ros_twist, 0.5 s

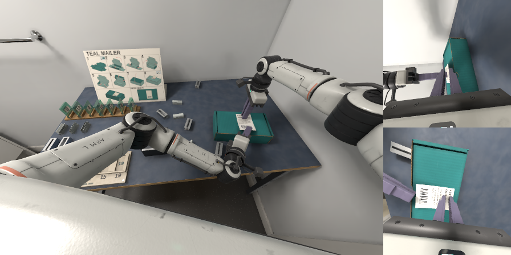R 642 -156 82, 2 0 -100, 99 14 2, 11. L 534 -165 92, 90 -37 -24, -27 -4 -96, 13. Base. Head 12 52. Camera 142 16 560, 60 13 -79, 21 -98 0

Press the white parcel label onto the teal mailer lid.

right_twist: {linear: {x: -0.031, y: -0.005, z: 0.024}, angular: {x: 0.00, y: 0.03, z: 0.00}}
right_gripper: {position: 0.012}
left_twist: {linear: {x: -0.038, y: 0.165, z: 0.052}, angular: {x: 0.00, y: 0.00, z: 0.00}}
left_gripper: {position: 0.050}
cmd_vel: {linear: {x: 0.000, y: 0.000}, angular: {z: 0.000}}
head: {pan: 0.00, tilt: 0.00}
